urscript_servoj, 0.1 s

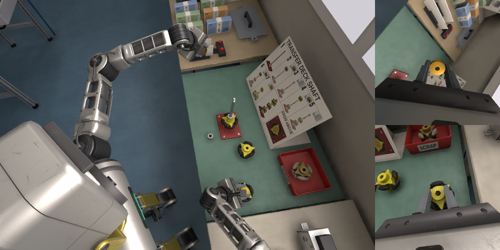R joints 78 24 -114 116 -157 90 119, 448 -95 58, 71 -16 -69, -22 -98 0, 31. L joints 101 63 -88 84 -112 75 124, 584 443 308, 57 23 -79, 79 13 60, 35. Torso joints 403. Base. Camera 237 -134 958, 16 42 -89, 86 -50 -8
servoj([1.3535, 0.4267, -1.9910, 2.0208, -2.7424, 1.5754, 2.0734]) # right
rq_move(183) # right
servoj([1.7681, 1.1047, -1.5288, 1.4729, -1.9573, 1.3161, 2.1606]) # left
rq_move(174) # left
set_torso([0.403])
set_base([0.000, 0.000, 0.0000])

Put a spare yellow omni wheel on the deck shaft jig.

servoj([1.3721, 0.4348, -1.9734, 2.0442, -2.7199, 1.5905, 2.0607]) # right
rq_move(206) # right
servoj([1.7687, 1.1061, -1.5283, 1.4750, -1.9576, 1.3166, 2.1614]) # left
rq_move(198) # left
